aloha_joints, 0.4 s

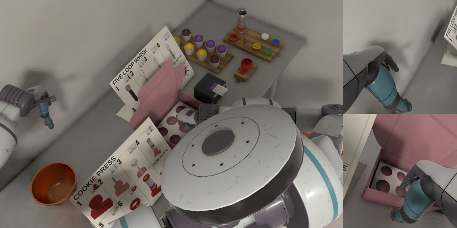R joints 40 52 -57 123 24 -67 52, 551 -157 881, 1 0 -100, 97 22 1, 41, tips 21 16 153, 21 100 155, 9 55 93. L joints 112 64 -104 106 73 -55 39, 716 324 1162, -1 0 -100, -99 16 1, 60, tips 21 -3 153, 22 -113 155, 9 -54 93. Torso joints 558. Base. Camera -206 154 2159, 56 -18 -81, -44 -89 -10
[1.959, 1.115, -1.823, 1.845, 1.265, -0.966, 0.685, 0.51, 0.021, -0.003, 0.153, 0.022, -0.113, 0.155, 0.009, -0.054, 0.093, 0.690, 0.905, -0.989, 2.143, 0.416, -1.177, 0.903, 0.35, 0.021, 0.016, 0.153, 0.021, 0.100, 0.155, 0.009, 0.055, 0.093, 0.558, 0.000, 0.000, 0.000]

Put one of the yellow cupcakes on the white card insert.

[1.959, 1.115, -1.823, 1.845, 1.265, -0.966, 0.685, 0.50, 0.021, -0.003, 0.153, 0.022, -0.113, 0.155, 0.009, -0.054, 0.093, 0.695, 0.906, -0.987, 2.149, 0.422, -1.184, 0.903, 0.35, 0.021, 0.015, 0.153, 0.021, 0.101, 0.155, 0.009, 0.055, 0.093, 0.558, 0.000, 0.000, 0.000]
